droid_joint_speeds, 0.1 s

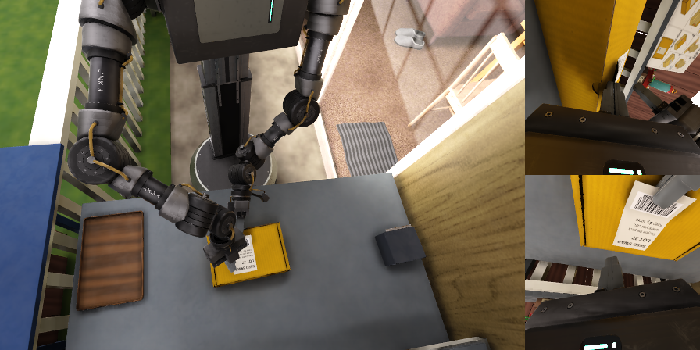R joints 66 23 -91 76 -47 -39 106, 656 -160 138, 50 4 -86, -32 94 -15, 0. L joints 29 -8 -92 50 48 -29 -41, 567 -112 88, 91 -28 -31, 32 -3 95, 0. Torso joints 919. Base. Camera 742 -162 1023, -36 18 -91, 28 96 8

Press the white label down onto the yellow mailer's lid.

[-0.21, -0.24, -0.21, -0.45, 0.64, 0.07, -0.48, 1.00, -0.01, -0.02, -0.01, -0.05, 0.01, 0.03, 0.02, 1.00, 0.000, 0.000, 0.000, 0.00]
